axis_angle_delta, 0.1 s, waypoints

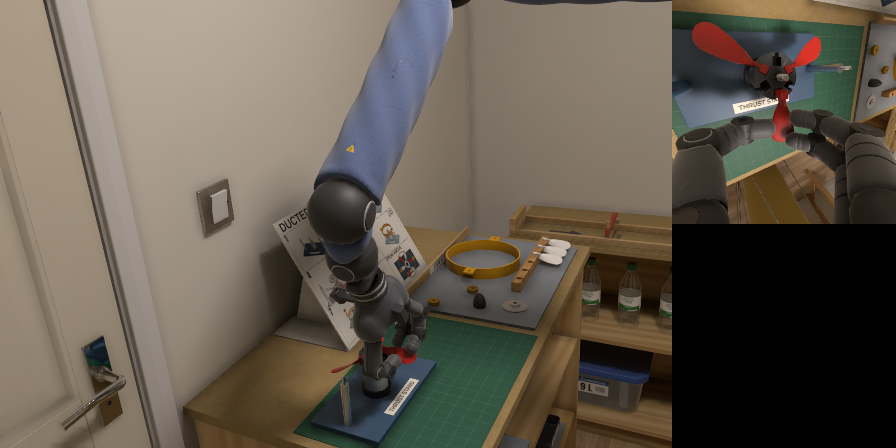R 701 -64 104, -8 -45 -89, -24 -86 45, 13, tips 0 -22 158, 15 15 160, -15 13 159. Base. Camera 359 820 705, 42 -84 -35, -91 -41 -10

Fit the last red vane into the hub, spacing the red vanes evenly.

position: 0.1 0.0 -0.2; rotation: -0.47 -0.53 -0.70 0.6; gripper: 0.0; thumb: 0.0 0.2 -0.1; index: 0.0 -0.2 -0.1; middle: 0.0 0.1 0.0
base: 0.0 0.0 0.0
